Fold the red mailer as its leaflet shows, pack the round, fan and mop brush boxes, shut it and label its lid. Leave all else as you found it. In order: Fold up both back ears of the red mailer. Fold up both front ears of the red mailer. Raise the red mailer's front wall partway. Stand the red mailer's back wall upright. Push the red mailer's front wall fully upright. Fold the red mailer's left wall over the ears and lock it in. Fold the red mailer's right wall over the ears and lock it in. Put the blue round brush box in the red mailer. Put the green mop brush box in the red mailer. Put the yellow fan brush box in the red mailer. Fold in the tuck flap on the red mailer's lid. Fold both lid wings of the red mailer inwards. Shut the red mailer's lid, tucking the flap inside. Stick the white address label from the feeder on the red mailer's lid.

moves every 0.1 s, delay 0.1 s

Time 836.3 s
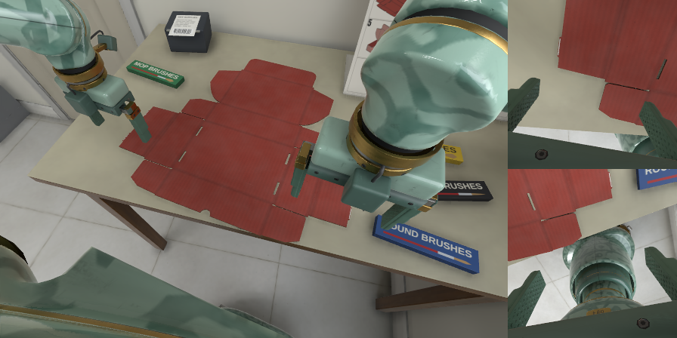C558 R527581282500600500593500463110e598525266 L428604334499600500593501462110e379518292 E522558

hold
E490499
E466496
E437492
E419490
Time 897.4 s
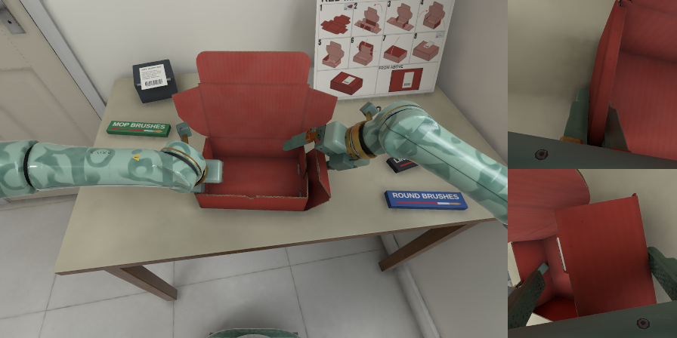C555 R526616336444573539578562498110e610585266 L467637337502585552600500496009e400568290 E500555

R488491500510508505500
R489494500508507504500
R490496500506506503500
R492498501504504502500
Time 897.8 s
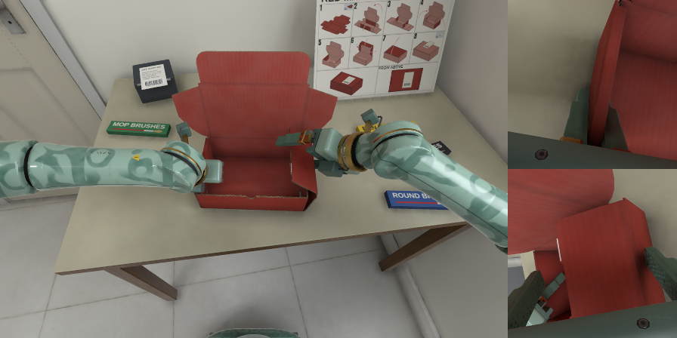C555 R522613336445564554575566498110e608590262 L467637337502585552600500496009e400568290 E500555

R495499501502502501500
hold
hold
R500500500500500504500
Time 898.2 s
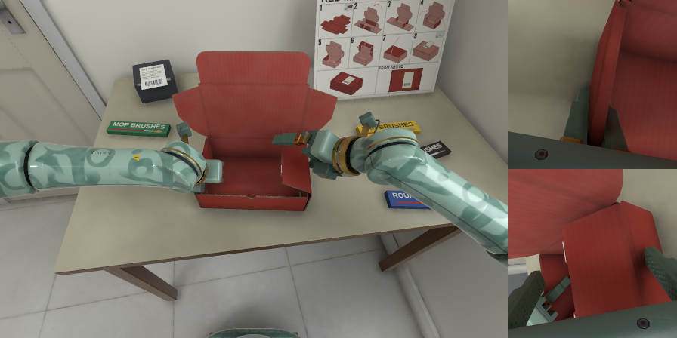C555 R521612336445562556574567498110e607592262 L467637337502585552600500496009e400568290 E500555

R502499500500500507487
R507504500500500506500
R508508500500500502478
R507510501500500496500
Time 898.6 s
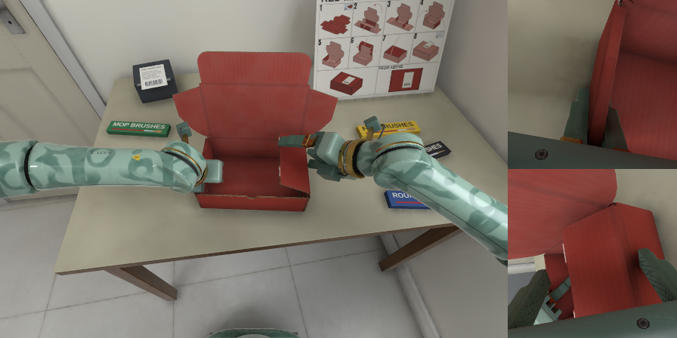C555 R523614336442559556570571498076e610591258 L467637337502585552600500496009e400568290 E500555

R503509501500500491488
R502508501500500486500
R500508500499500482494
R499507500499500481500
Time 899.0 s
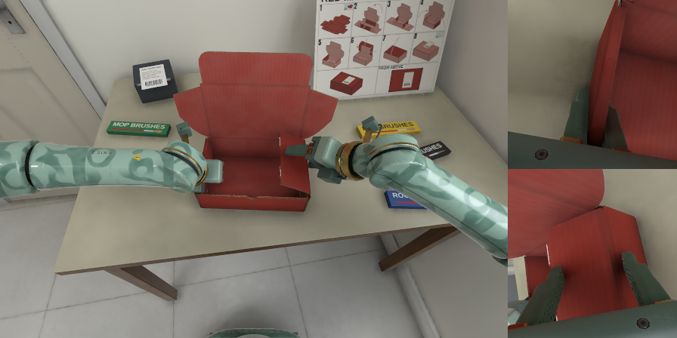C555 R524617336453569556582557498058e607592262 L467637337502585552600500496009e400568290 E500555

R499507501499500481497
R499506501499500481500
R499506501499500482500
R499507501500500483500
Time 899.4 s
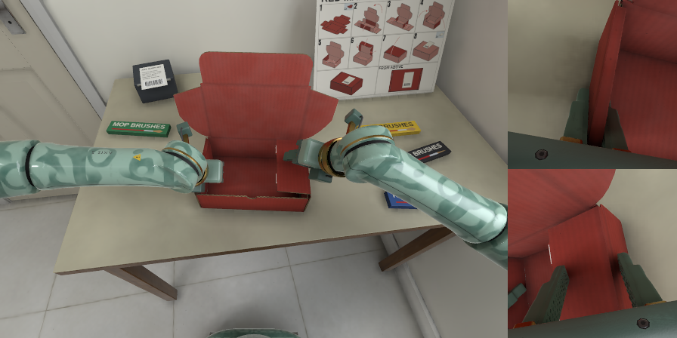C555 R524620336474579555594533497055e600592270 L467637337501585552600500496009e400568290 E500555

R499508501500500484500
R499508501499500485500
R499507501499500486500
R499505501500500491500
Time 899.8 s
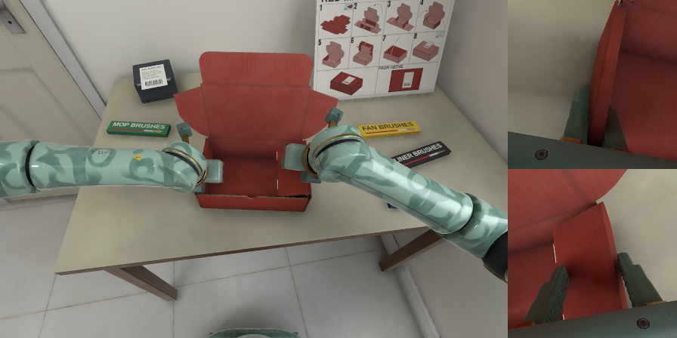C555 R524623336492583555599512497055e592593275 L467637337501585552600500496009e400568290 E500555

hold
hold
hold
R500506500499500497496
R501511500499500494489
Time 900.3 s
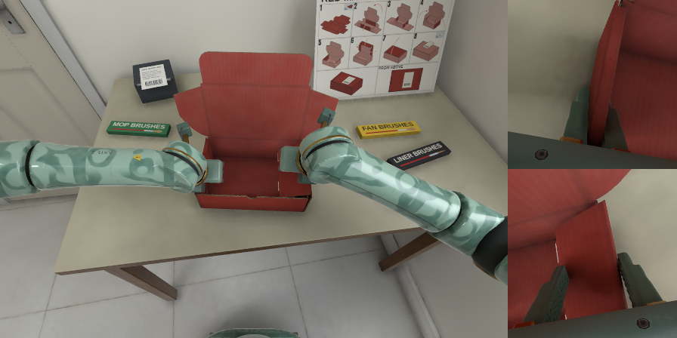C555 R524623336495583555600508497055e590594276 L467637337501585552600500496009e400568290 E500555

R503513500500500492500
R504513501500500492490
R506512501499500494490
R506511500499500496490
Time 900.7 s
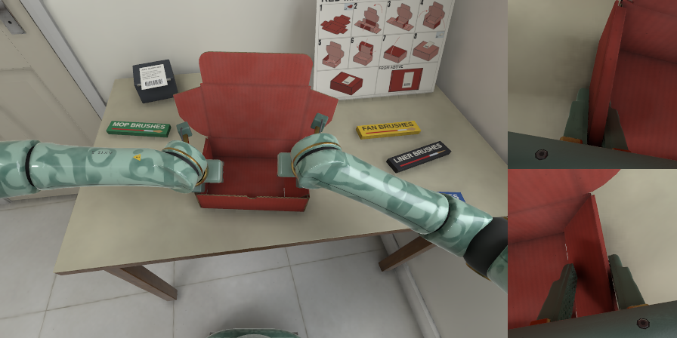C555 R525628336504584555600497497035e588595276 L467637338501585552600501497009e400568291 E500555

R506509500500500500500
R505508499500500502490
R507508500499500503489
R506508500499500502490
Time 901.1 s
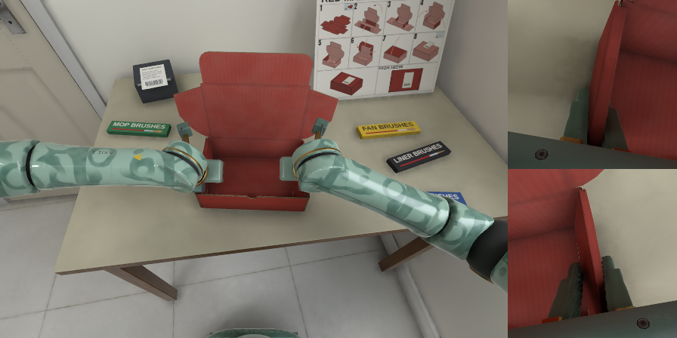C555 R527630336503583555600499497018e591595274 L467637338501585552600500496009e400568291 E500555

R505508500
R503509500499500500496e503498500
R503511501
R502512501499500499495
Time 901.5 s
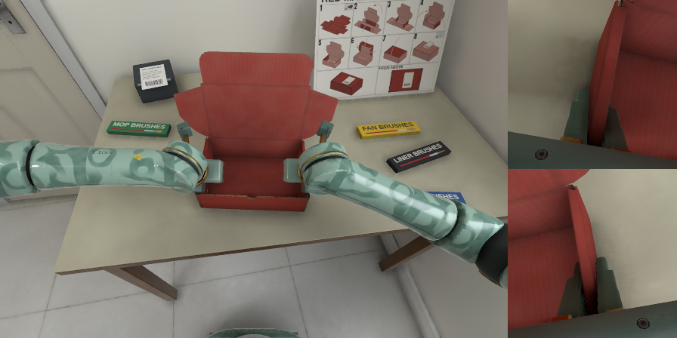C555 R528632336501583555600501497010e592594274 L468637338501585552600500497009e400568291 E500555

R502510500499500499495
hold
hold
hold
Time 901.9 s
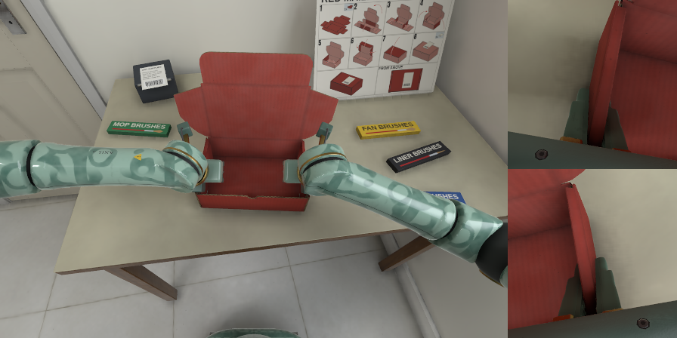C555 R528632336502583556600500496009e592595274 L468637338501585552600500497009e400568291 E500555

hold
hold
hold
R503508500498499497504
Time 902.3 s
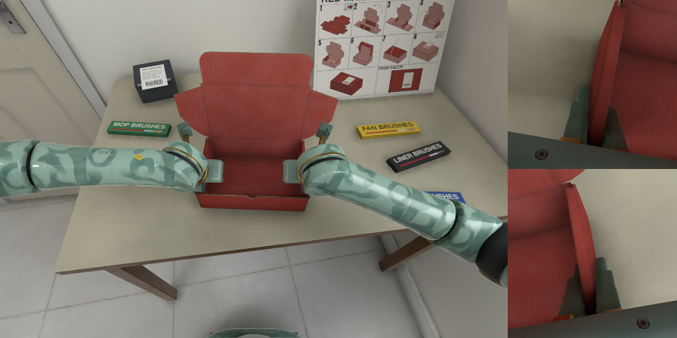C555 R528632336502583556600500496009e592594274 L468637338501585552600500497009e400568291 E500555

R504507500498499495510
R505505501498499492500
R504499502500500492500
R503503502
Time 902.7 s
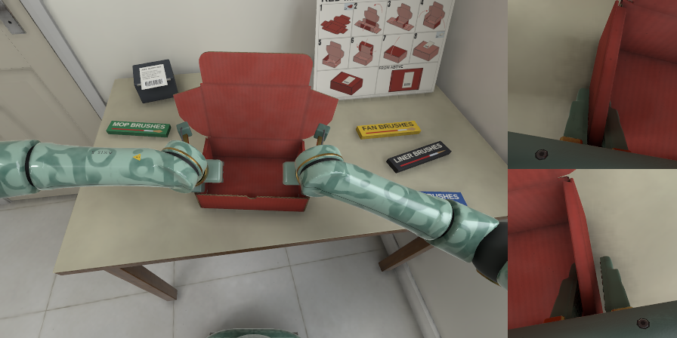C555 R529634336507584554600493498019e590595275 L468637337501585552600500497009e400568291 E500555

R503507501
R503510501
R503512501500500499497
R503513501500500499500
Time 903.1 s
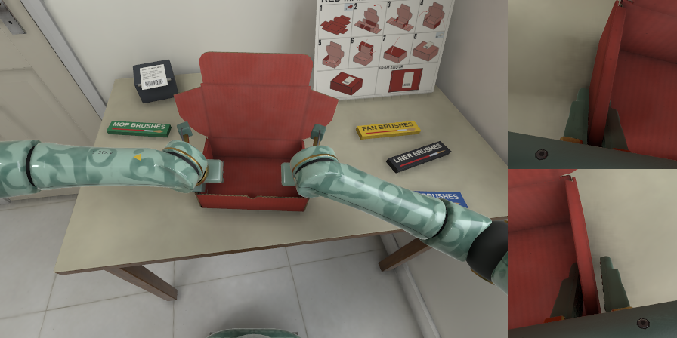C555 R529635336509584554600491497018e589595275 L468637338501585552600500497009e400568291 E500555

R503513501
R503513502
R503513502
R504513502502501499503
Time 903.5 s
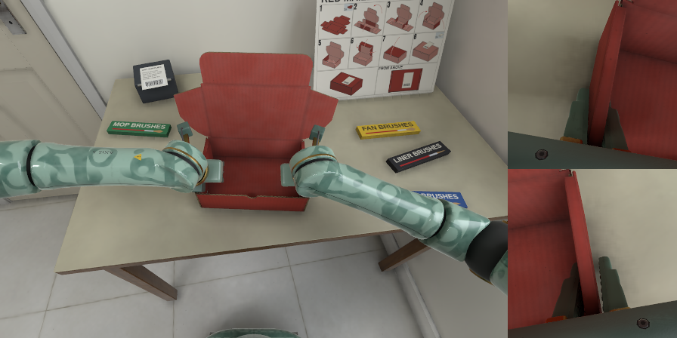C555 R529636336509584553600491498016e589595275 L468637338501585552600500497009e400568291 E500555

hold
hold
hold
hold
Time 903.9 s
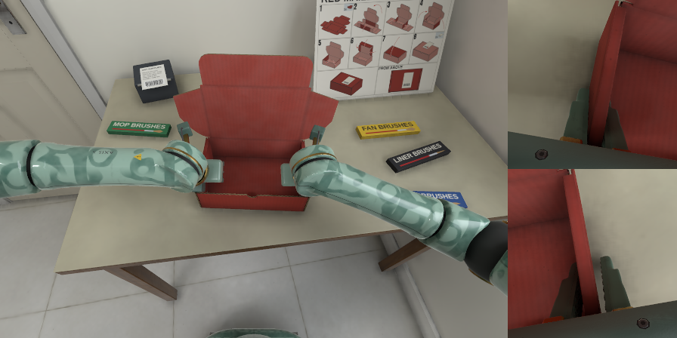C555 R529636336509585552600491498019e589595275 L468637338501585552600500497009e400568291 E500555

hold
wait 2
R501505503504500502500 L500501502503500499503
R500498503504500505507 L500496502503500499516
R499491503504500506500 L500490502
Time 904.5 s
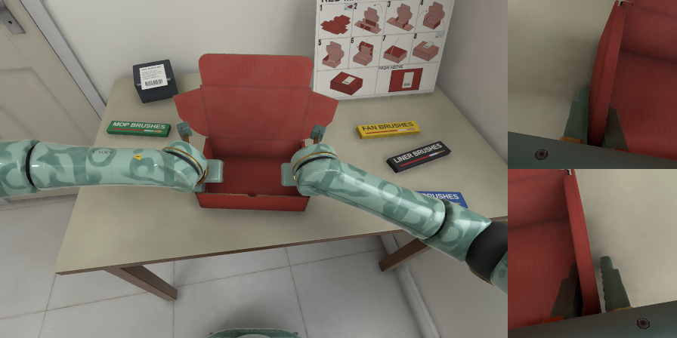C555 R529635335506585552600494497024e590595274 L467636337502585553600500497025e400568290 E500555

R498487503503500506500 L500488501e497492501
R498489501502500504500 L500491500e499493501
R499495500502500502500 L500496500
hold
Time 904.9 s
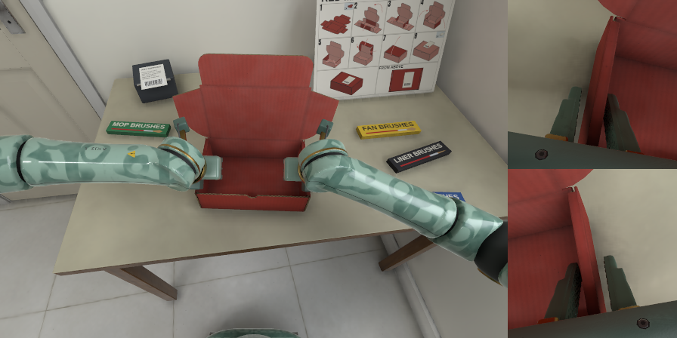C555 R528631336502584554600500497026e592594273 L467633338502584554600500497025e399566290 E500555

hold
hold
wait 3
R500500498 L500501499
hold
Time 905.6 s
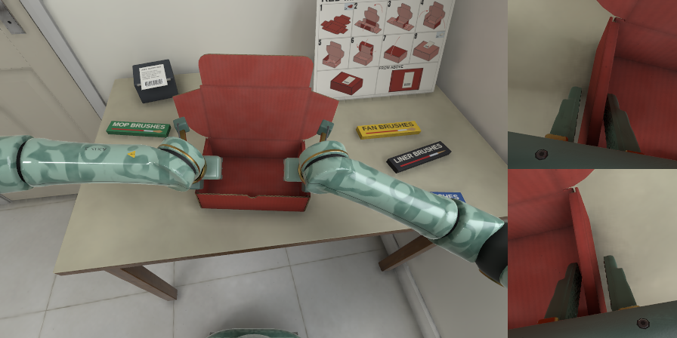C555 R528631336501584555600500497026e592594273 L467633338502584555600500497025e399566290 E500555

hold
hold
R501490500e502496505 L501495500
R501477500e502493508 L500489500
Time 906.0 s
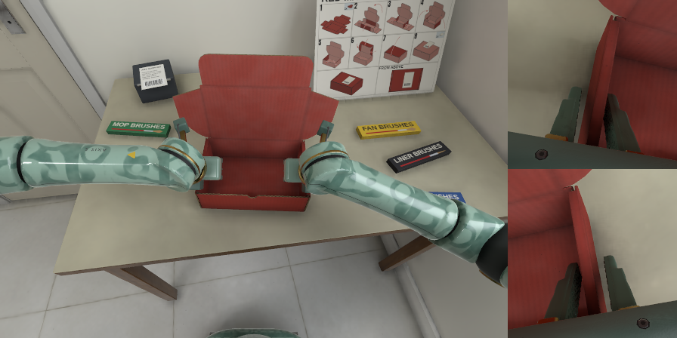C555 R529630335501584555600500497026e592594274 L468632337502584555600500497025e399566290 E500555

R503463499e502490510 L500483499
R507456498499498500500 L500479499
R522466494494486499500 L500477499
R536480490489473499504 L500476499
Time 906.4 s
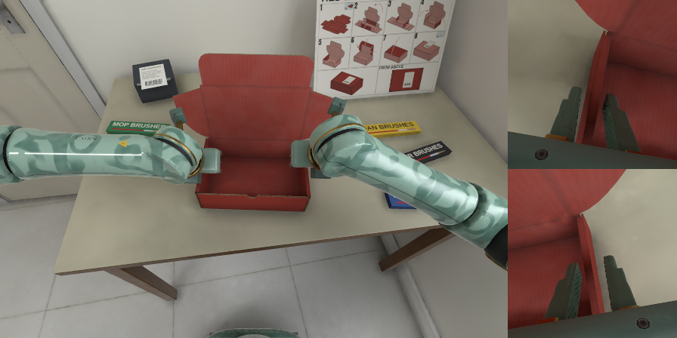C555 R533614334498585552600499506026e598587276 L468624337502584555600500497025e398562291 E500555

R545490487487467498500 L501477496499502500500
R548495486488465496509 L500479492498506501500
R550498486488465495500 L499482486494518502500
R551500486489465494510 L501485480489530503500
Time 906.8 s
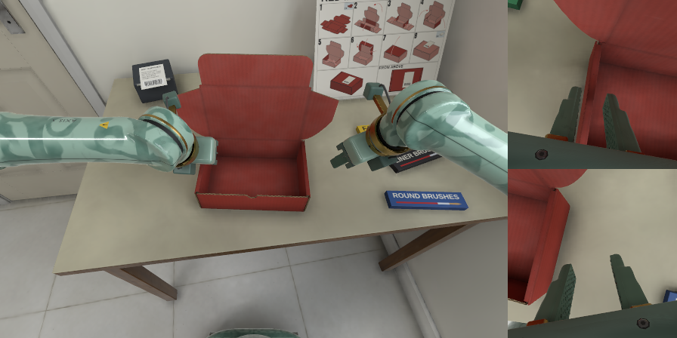C555 R553612329482594530585499553039e617574266 L468615334508586550599500484025e394556290 E500555

R552501487490465492500 L500489476487535504500
R553502487491465490509e514485486 L499492474488536505500
R553502488492465489500 L498493473489536507500
R554504488494465488506 L497493473490537509500
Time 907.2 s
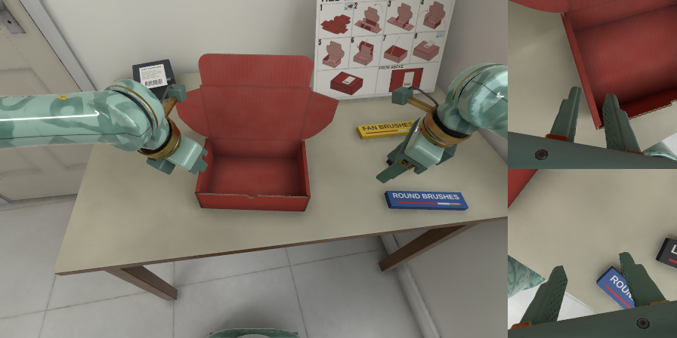C555 R575612323485598508547500588058e625567260 L467611324520594526578501438025e388550287 E500555

R555504488496465487500 L496495472491537510500
R554505488497467488500 L495496473492536511500
R545509491498479491500 L493497473493536513500
R534514493499491495500 L492497474495536513500
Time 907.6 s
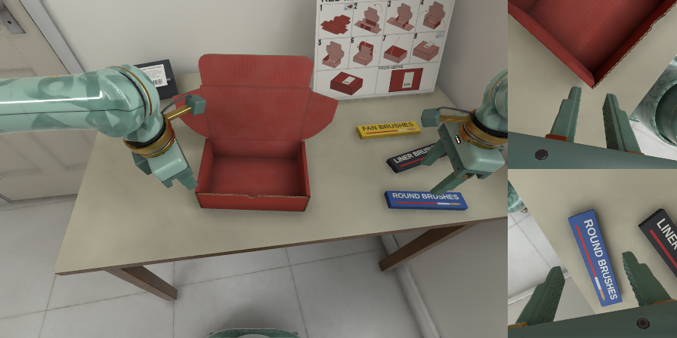C555 R597615319498600500506500600064e629563254 L465609312513599506536500407025e389545289 E500555

R519515496500497498500 L492498475497531512500
R506513498 L493498475499524510500
R500508500 L494497478499514506500
L496497482
